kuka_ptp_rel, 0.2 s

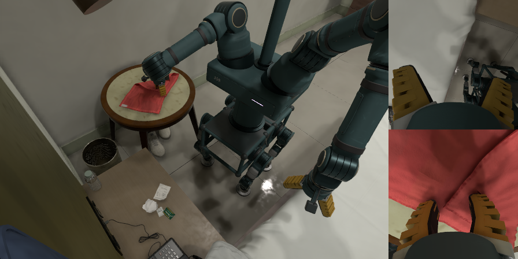R joints 14 101 -71 112 -59 -62 65, 220 -492 519, 0 0 -100, -32 -95 0, 49. L joints 19 29 -19 115 -17 27 -20, 420 430 781, 0 0 -100, 0 -100 0, 87. Torso joints 8. Camera 878 382 1455, -47 -43 -77, -69 72 2

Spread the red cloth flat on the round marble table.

R: PTP_REL {A1 0.39, A2 0.10, A3 0.17, A4 -0.45, A5 0.02, A6 0.17, A7 -0.04}
R: GRIP(37.3)
